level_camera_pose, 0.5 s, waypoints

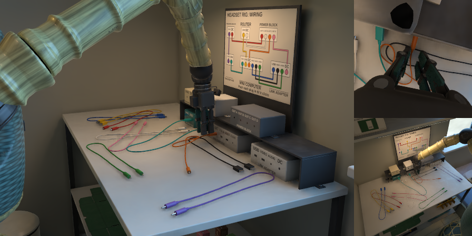R 104 401 1357, 8 100 2, 37 -1 -93, 22. Camera 464, 0 26 97, 100 1 0
R526600589508600502537499407022

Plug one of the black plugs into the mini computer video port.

R534597562508600498473500404066
